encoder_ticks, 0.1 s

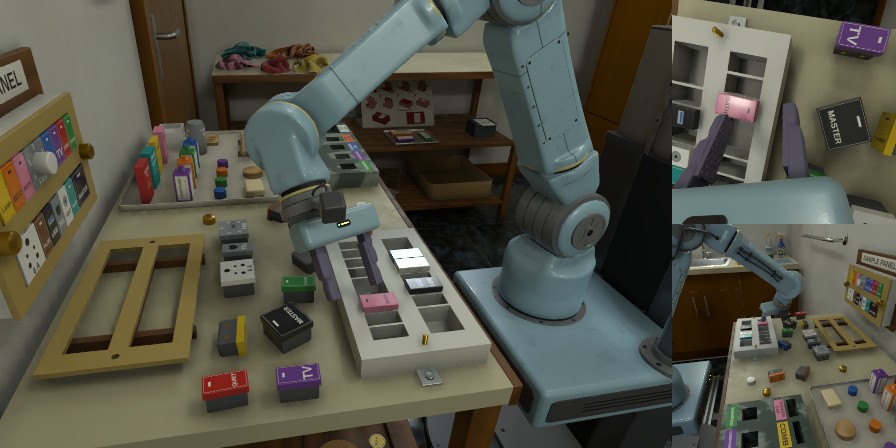R joints -9 24 0 104 17 79 33, 490 181 65, -22 56 -80, 93 37 1, 51. Torso joints 321. Camera 576 600 388, -17 -86 -48, -98 19 2
1946,2320,2044,3236,2247,2952,2421,51,321

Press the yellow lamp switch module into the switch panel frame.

1881,2347,2039,3138,2054,2968,2433,51,321
